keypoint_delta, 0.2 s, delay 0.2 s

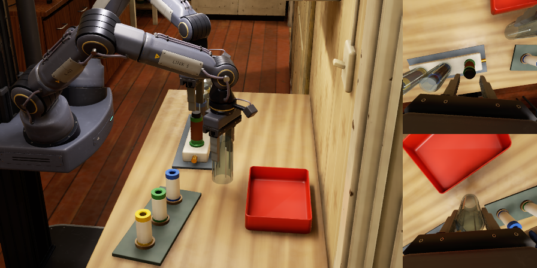R 46 720 1298, 0 100 0, -58 0 -82, 55. L -24 660 1482, 0 100 0, -38 0 -92, 46. Base. Camera 839, -1 46 89, 100 1 0

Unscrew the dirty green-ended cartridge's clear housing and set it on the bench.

R500515498497500491504501510 L500500501500499499500500499 B500500500
